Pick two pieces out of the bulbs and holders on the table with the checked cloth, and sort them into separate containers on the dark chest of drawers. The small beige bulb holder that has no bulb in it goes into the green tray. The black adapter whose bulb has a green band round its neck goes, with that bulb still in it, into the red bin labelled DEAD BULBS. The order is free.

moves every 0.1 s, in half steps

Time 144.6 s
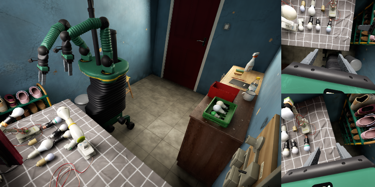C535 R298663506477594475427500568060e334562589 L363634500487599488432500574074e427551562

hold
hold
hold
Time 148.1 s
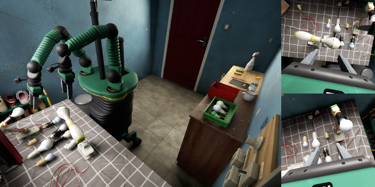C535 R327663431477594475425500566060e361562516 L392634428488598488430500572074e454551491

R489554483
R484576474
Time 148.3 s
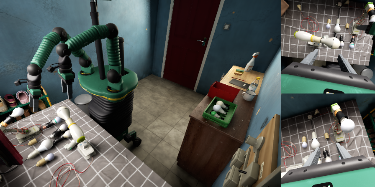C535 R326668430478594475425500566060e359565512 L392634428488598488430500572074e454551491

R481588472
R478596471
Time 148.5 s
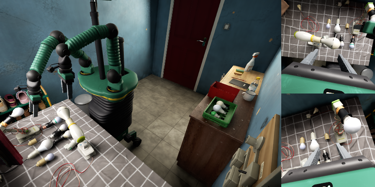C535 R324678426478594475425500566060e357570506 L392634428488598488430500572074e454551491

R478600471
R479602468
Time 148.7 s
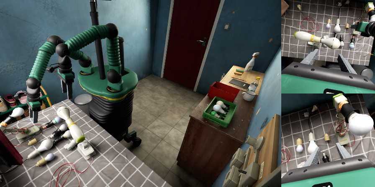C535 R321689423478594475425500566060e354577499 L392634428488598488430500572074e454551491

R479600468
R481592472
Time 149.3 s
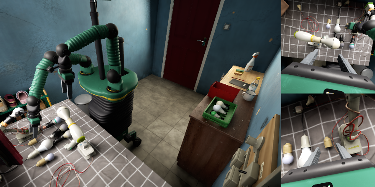C535 R316716414478594475425500566060e350598486 L392634428488598488430500572074e454551491

R497506499
hold
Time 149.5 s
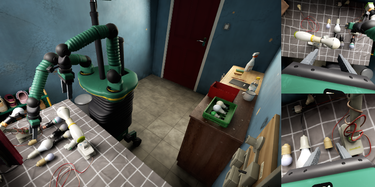C535 R316717414478594475425500566060e349599486 L392634428488598488430500572074e454551491

hold
hold
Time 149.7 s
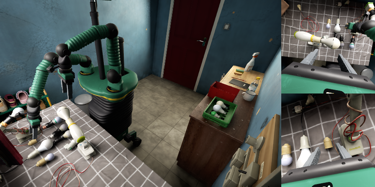C535 R316717414477594475425500566060e350599486 L392634428488598488430500572074e454551491

hold
R500498500
hold
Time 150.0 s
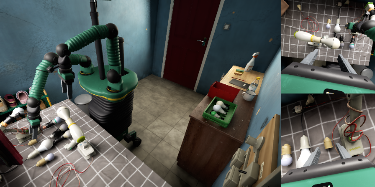C535 R316717414477594475425500566060e350599486 L392634428488598488430500572074e454551491

R500496500
hold
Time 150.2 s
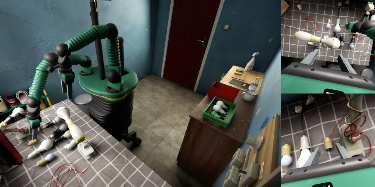C535 R316717414477594475425500566060e350599486 L392634428488598488430500572074e454551491

hold
hold
R496514497
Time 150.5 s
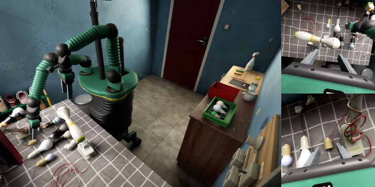C535 R316717414477594475425500566060e349599486 L392634428488598488430500572074e454551491

R494532492
R491544491
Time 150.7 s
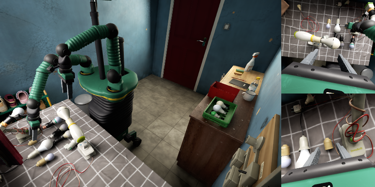C535 R315720413478594475425500566060e349603485 L392634428488598488430500572074e454551491

R490544489498500501500
R490540489
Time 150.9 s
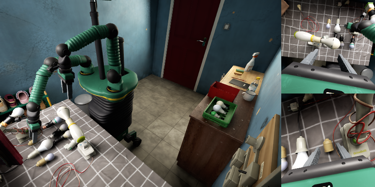C535 R314726411477594475425500566060e348608483 L392634428488598488430500572074e454551491

R492534493
R493526495
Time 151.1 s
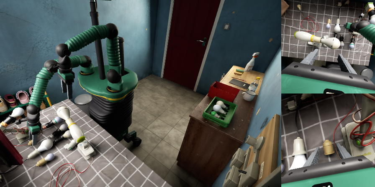C535 R313730410477594475425500566060e348612482 L392634428488598488430500572074e454551491

R495518496
R497508499
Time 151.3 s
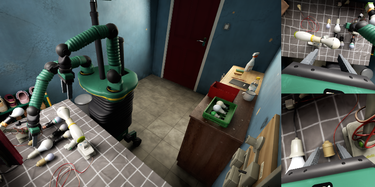C535 R312732410477594474425500566060e347615482 L392634428488598488430500572074e454551491

hold
hold
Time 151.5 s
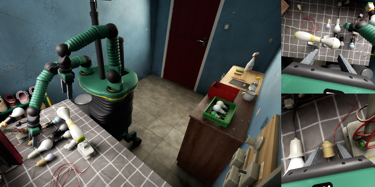C535 R312733410477594474425500566060e347616482 L392634428488598488430500572074e454551491

hold
R501496502500500500460
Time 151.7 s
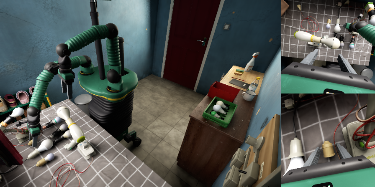C535 R312733410477594474425500566060e347616482 L392634428488598488430500572074e454551491

R501496502500500500460
R501496502500500500460
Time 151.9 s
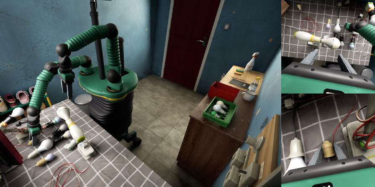C535 R312733410477594474425500566036e347616482 L392634428488598488430500572074e454551491

R501496502500500500460
R501498502500500500490
R501498502500500500490
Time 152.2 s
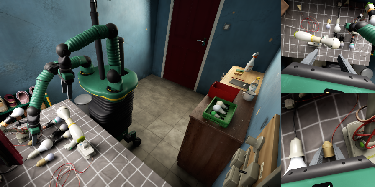C535 R312733410477594474425500566035e347616482 L392634428488598488430500572074e454551491

R502486504498500501490
R507468510
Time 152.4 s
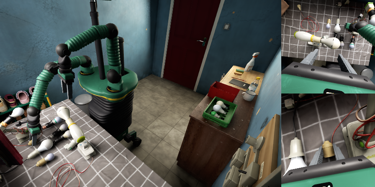C535 R312732410477594474425500566035e347615482 L392634428488598488430500572074e454551491

R513448516
R519432519
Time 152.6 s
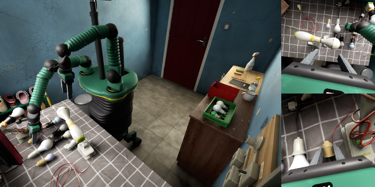C535 R313727411477594473425500566035e349609483 L392634428488598488430500572074e454551491

R519420524
R520408530e504420534
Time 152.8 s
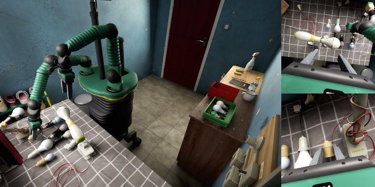C535 R315719413477593473425500566035e350601485 L392634428488598488430500572074e454551491

R518402538e502416544
R513404547e505418549
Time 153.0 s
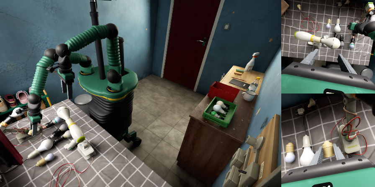C535 R317709417477593473425500566035e351591490 L392634428488598488430500572074e454551491

R505408558e504422556 L489502508
R498414566e501426563 L467512519
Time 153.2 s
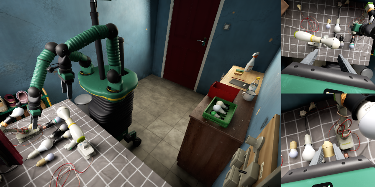C535 R318699423476593473425500566035e352582496 L391634428488598488430500572074e454551491

R490422575e499432568 L445522529
R482432582e497440572 L429530537
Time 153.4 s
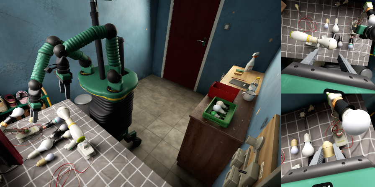C535 R317691430476593473425500566035e352574503 L386637431488599488430500572074e452551488

R475440585e493448573 L418536542
R470446590e494454575 L412536543
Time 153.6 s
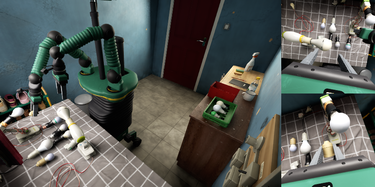C535 R314684439476593473425500566035e352568511 L377641435488599488430501572074e448552484

R468450594e497460576 L410536544
R468452594e501464576 L410538544
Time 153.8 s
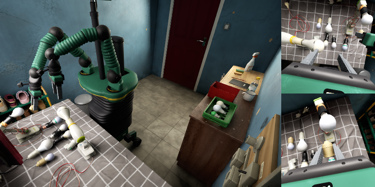C535 R311679449476593473425500566035e352563520 L367645439489599488430501572074e442553479

R468452591e507468573 L413540545
R468452591502498499500e514472570 L412542543
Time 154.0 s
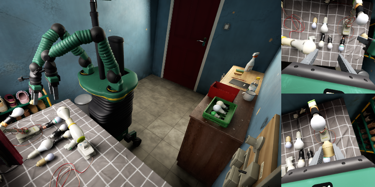C535 R307674458477593473425500566035e353560528 L358650444489599488430501572074e435555474

R468450591 L415548540
R469450593 L418554538
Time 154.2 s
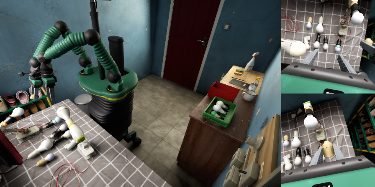C535 R304669468477593473424500566035e356557535 L348655448489599488430501572074e427558471

R468452591 L424562533499498503500
R470452590 L431570527
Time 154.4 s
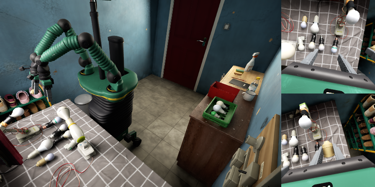C535 R300665477477594473424500566035e360554541 L340662452489599488430501571074e419563468

R472454585 L436578520
R474456576 L445584515
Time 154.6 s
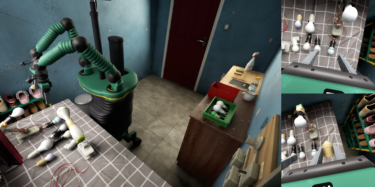C535 R297660486477594473424500566035e364553545 L333671454489599488430501571074e410568467

R480464565 L453590509
R484470551 L461594502
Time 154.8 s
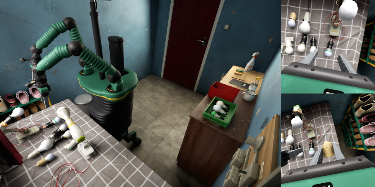C535 R294656494477594473424500566035e368552547 L327680456489599488430501571074e403574466

R491478534 L470598495
R497488515 L479600490
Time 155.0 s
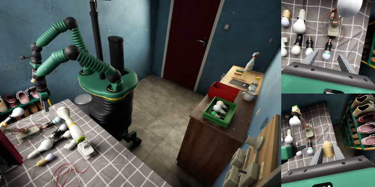C535 R293654498477594473424500566035e369552547 L323691456489599488430501571074e397581466

L486596487
L491586487
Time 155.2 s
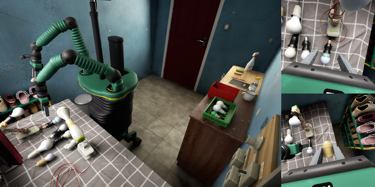C535 R292654498477594474424500566035e369552547 L321702454489599488430501571074e392588465

L492572489
L495558491
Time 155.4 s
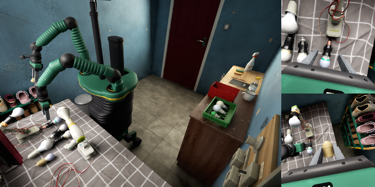C535 R292654498477594474425500566035e369552547 L320711453489599488430501571074e389593464

L499536494
L503514496
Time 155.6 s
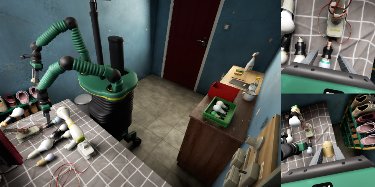C535 R292654498477594474424500566035e369552547 L320715453488599488430501571074e387597464

L501500497
hold
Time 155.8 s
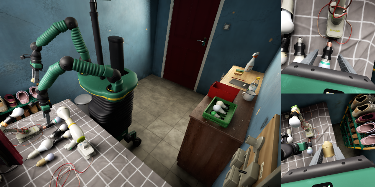C535 R292654498477594474424500566035e369552547 L320716453488598487430500571074e387597464

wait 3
R504496500 L504496498
L505496497
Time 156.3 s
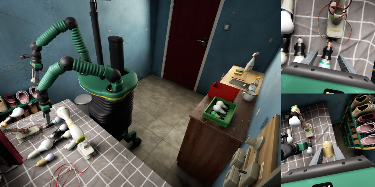C535 R292654498477594474424500566035e369552547 L320716452488598487430500571074e387597464

L504496498
hold
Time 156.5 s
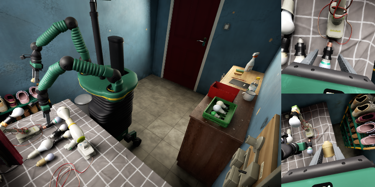C535 R293654498477594474424500566035e370552547 L320716452488598487430500571074e387597464

hold
L502516499
